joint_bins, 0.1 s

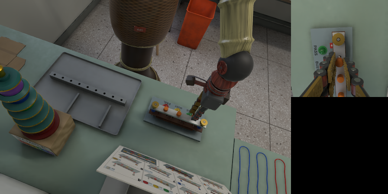R joints -21 40 29 67 0 44 -54, 677 248 131, 0 0 -100, 96 -26 0, 15. Torso joints 340. Base. Camera 1016 -1 743, -53 8 -84, -6 99 13

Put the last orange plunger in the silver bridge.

128 128 128 128 128 128 128 0 128 128 128 128
